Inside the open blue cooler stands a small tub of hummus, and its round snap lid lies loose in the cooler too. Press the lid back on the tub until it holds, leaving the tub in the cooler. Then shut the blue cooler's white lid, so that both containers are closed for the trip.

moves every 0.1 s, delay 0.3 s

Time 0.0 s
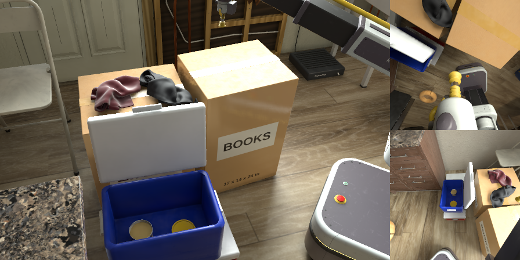C542 R526647548500600500549500587040e548607539

hold
R498500493
R494501483
R488504467
R482508453500499500500
R480513445
R479517443
R480522444500499500500
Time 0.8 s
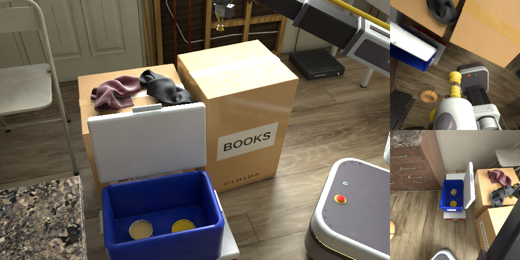C542 R523648540500600500549500587040e546608534

R481525446
R482529448
R482533449499499500500
R482536451
R483539453
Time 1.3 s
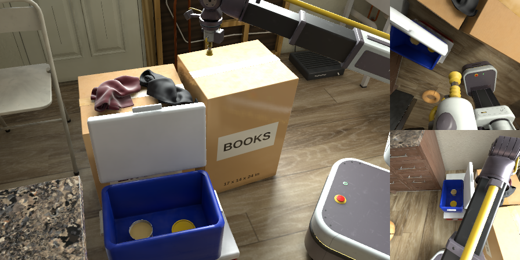C542 R513658514500600501548499588040e538615511

R484540455
R485542457500499500500
R486545459
R486548461
R487549464
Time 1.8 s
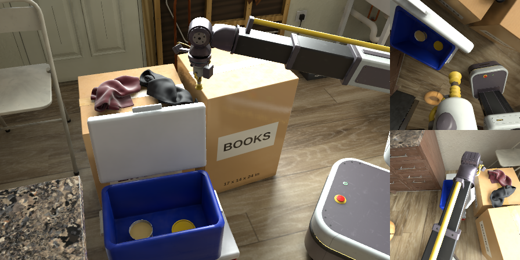C542 R505676491500600500547500588040e530630491

R488552465500499501500
R489552467
R490554469499499500500
R490555472499499500500
R491557474
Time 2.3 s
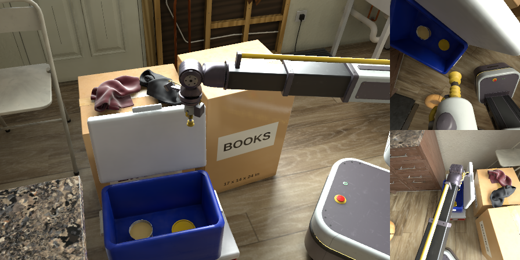C542 R499699473500600500546500589040e524650475

R492558476500499500500
R493559479500499500500
R493560482500499500500
R494560484
R495560486500499500500
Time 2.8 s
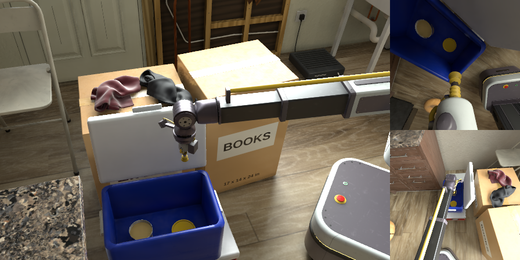C542 R494726460500600500545500590040e520673464

R496562489
R497562491
R498562493
R499554496
R500542498
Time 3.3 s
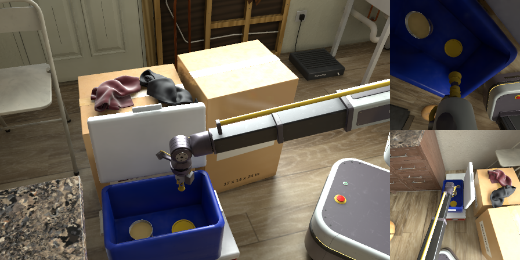C542 R492755453500600500543500590040e516699457

R500526499
hold
R500502500
R500500500
hold
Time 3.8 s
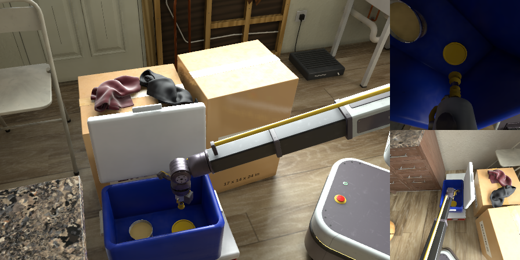C542 R491776452500600500543500590040e515719455

R500502500
R501508499
R502518499
R504530498
R504538498
R504542497
R503544498
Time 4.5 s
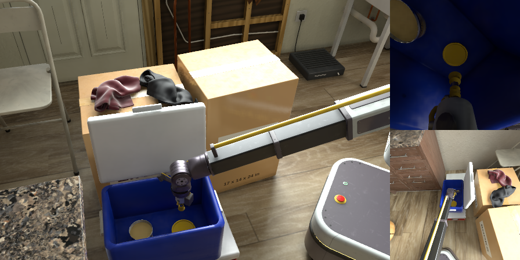C542 R492780452500600500543500590040e515725455

R502543499
R501542500
R500534500
R500525500
R500516500
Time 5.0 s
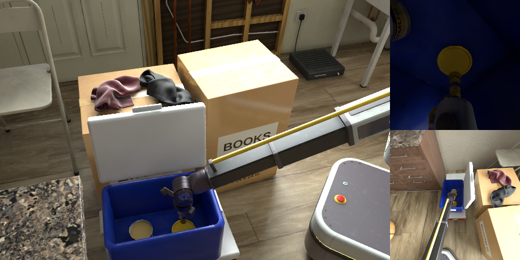C542 R493800451500600500543500590040e516744454

R500512500
hold
R500502500
hold
hold
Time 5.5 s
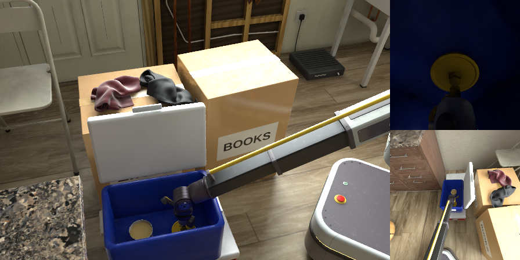C542 R493810451500600500543500590040e515751454

R500501500500500500460
hold
hold
hold
hold
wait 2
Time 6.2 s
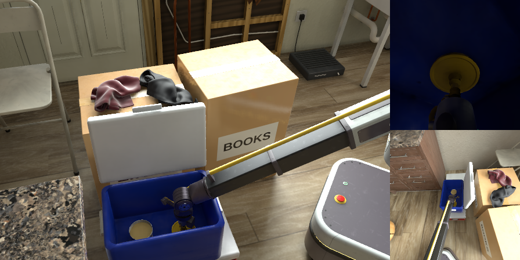C542 R493811451500600500543500590000e515751454

hold
R500498500
R500490500
R499479500
R496465499
R491458498
R483456496
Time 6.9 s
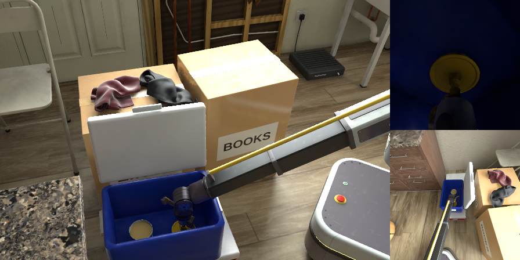C542 R493810451500600500543500590000e515750454

R474461494
R464471491
R458482489
R453492488
R452498489
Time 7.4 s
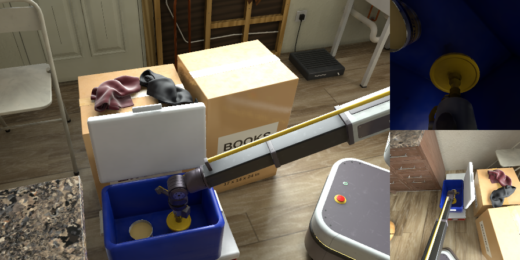C542 R487792449500600500543500590000e510734453

R451503489
R454504489
R462505491
R474504494
R487502497
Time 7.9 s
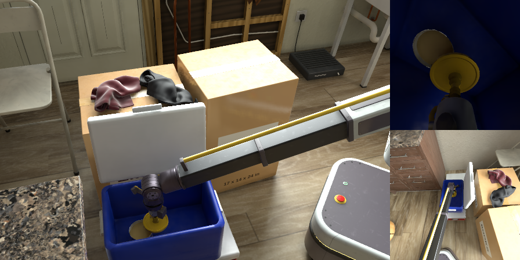C542 R466787444500600500543500590000e489731448

R495501498
hold
hold
hold
R500501501
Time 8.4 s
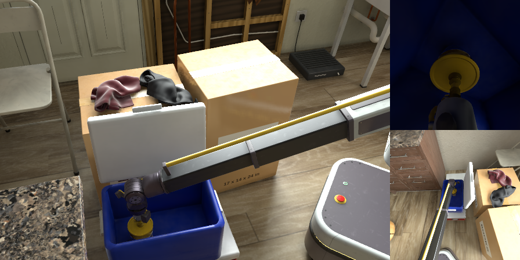C542 R454789441500600500543500590000e478733445

R500504501
R500506501
R500507501
R500506501
R500506500
R500506500
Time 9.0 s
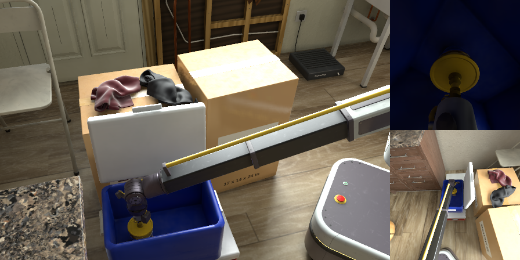C542 R454790441500600500543500590000e478734445

R500506500
R500506500
R500506500
R500506500
R500506500
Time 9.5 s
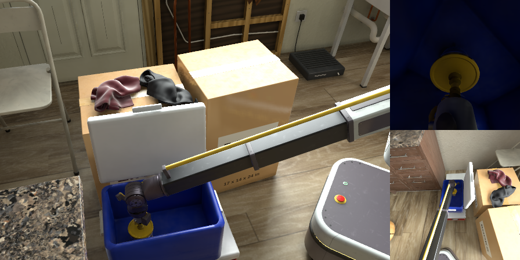C542 R454793442500600500543500590000e478737445

R500506500
R500506500
R500506500
R500508500
R500510500
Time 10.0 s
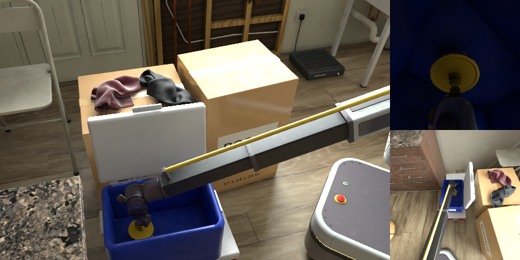C542 R454796442500600500543500590000e478739445

R500513500
R500515500
R501516500
R501514500
R500501500
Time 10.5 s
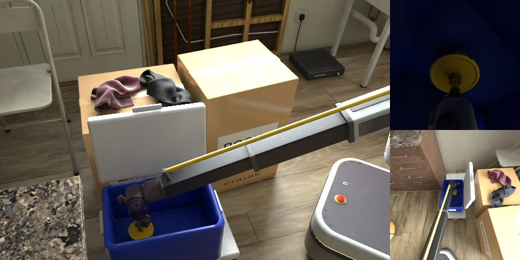C542 R454797442500600500543500590000e478740445

hold
hold
hold
hold
hold
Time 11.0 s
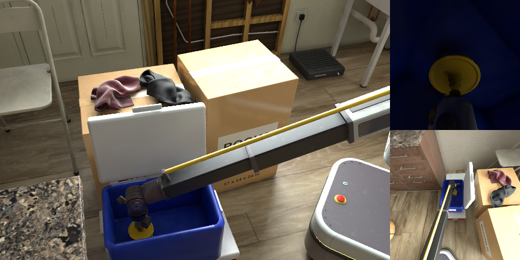C542 R454798442500600500543500590000e478741445

R501498500
R501496500
hold
R500496500
hold
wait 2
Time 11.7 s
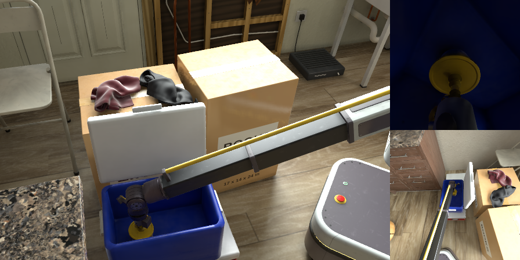C542 R455797442500600500543500590000e478740445

hold
R500501500
R500503500500500500530
R500503500
hold
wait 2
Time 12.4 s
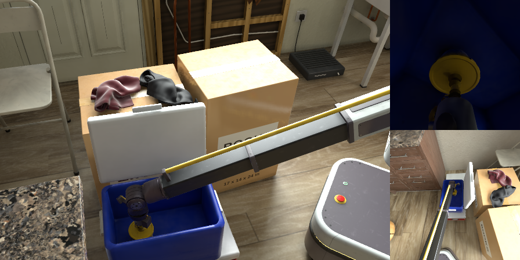C542 R455797442500600500543500590000e478740445

hold
hold
hold
R500500500
R500491500
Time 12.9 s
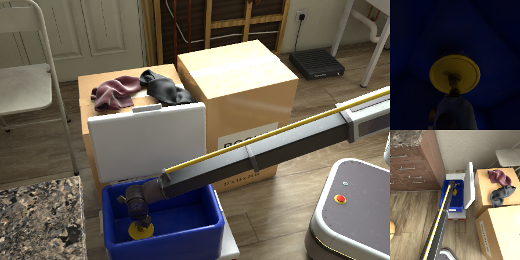C542 R455797442500600500543500590040e478740445

R500478501
R500459502
R501445504
R503437506
R504436509
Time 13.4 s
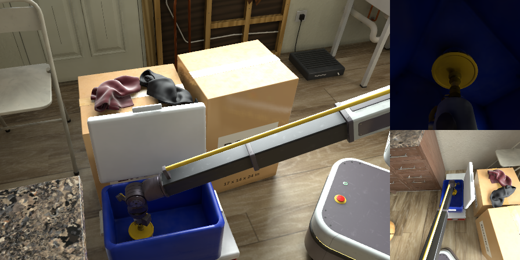C542 R455792442500600500543500590040e478737445

R504437511498500500500
R504437513495500499500
R505439514491500498500
R506439516488500497500
R506440518486500496500
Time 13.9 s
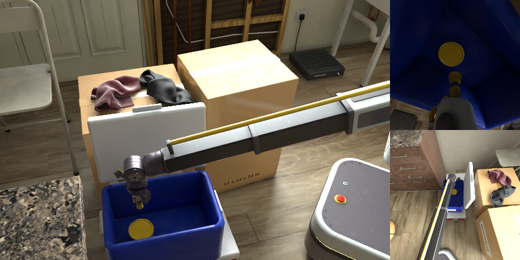C542 R456760446500600497543502590040e480707451

R506439520485500496500
R506441522485500496500
R507442524485500496500
R506443527485500496500
R506445528485500497500
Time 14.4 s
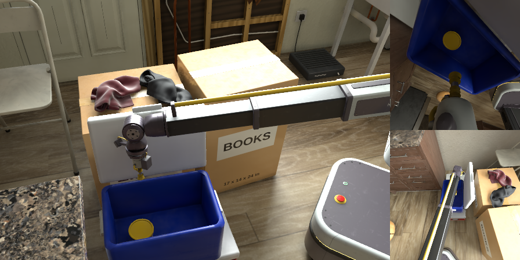C542 R459734454505597478544517588040e481687464

R506446531485500497500
R506447534485500496500
R505450538485500496500
R504453542485500496500
R502460546486500497500
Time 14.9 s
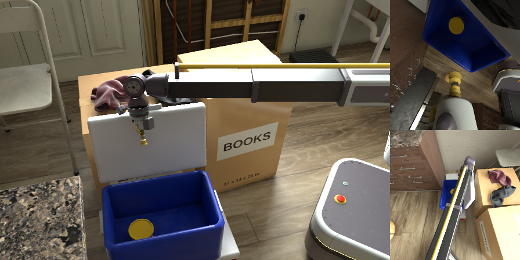C542 R462708467510589455545536582040e482666485

R500467549486500497500
R497478549487500497500
R495489545489500497500
R493501539491500497500
R492509534491500497500
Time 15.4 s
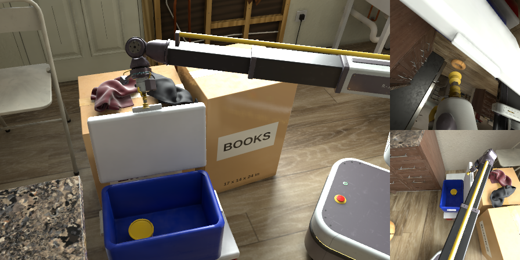C542 R463688488515575436548552571040e481653512

R493517529491500498500
R494522524492500498500
R496526517493500498500
R497528511493500498500
R499528505493500499500
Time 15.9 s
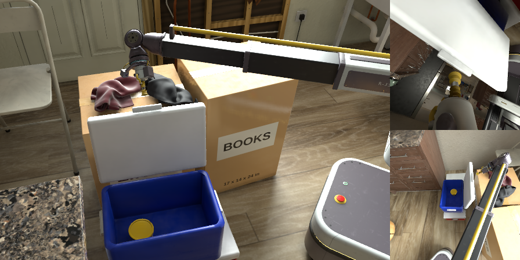C542 R460691505517564425550560562040e476659534

R501528500493500499500
R502526493494500498500
R503523487494500498460
R504517481494500498500
R505510478494500499500
